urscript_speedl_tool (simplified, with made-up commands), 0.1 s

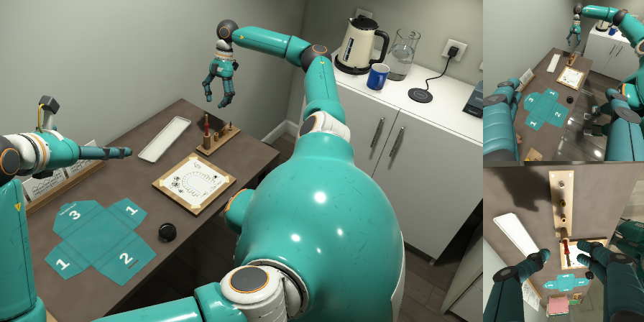R -49 818 1116, -14 94 -30, 80 -7 -60, 40, tips 0 -29 145, 12 28 147, -12 28 147. L -259 499 534, 17 59 79, 97 3 -23, 126, tips 0 75 145, 12 -74 147, -12 -74 147. Base. Camera 999, 3 70 71, 100 -5 0

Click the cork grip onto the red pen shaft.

right: speedl(in_tool([0.039, -0.019, 0.214, -0.08, 0.00, 0.34]), a=5)
right: rq_move(171)
right: set_thumb([0.000, 0.000, 0.000])
right: set_index([0.000, 0.000, 0.000])
right: set_middle([0.000, 0.000, 0.000])
left: speedl(in_tool([0.000, 0.000, 0.000, 0.00, 0.00, 0.00]), a=5)
left: rq_move(0)
left: set_thumb([0.000, 0.000, 0.000])
left: set_index([0.000, 0.000, 0.000])
left: set_middle([0.000, 0.000, 0.000])
set_base([0.000, 0.000, 0.00])
